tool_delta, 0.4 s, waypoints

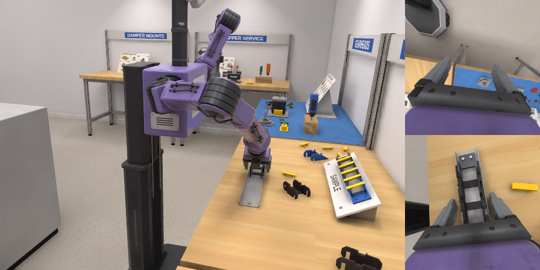R 231 501 1186, 17 76 63, 97 0 -26, 75. L 78 231 1881, 0 100 0, 22 0 97, 94. Base. Camera 537, 1 30 95, 100 -2 0

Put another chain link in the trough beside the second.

R514521434490500511500 L500500500 B500500499
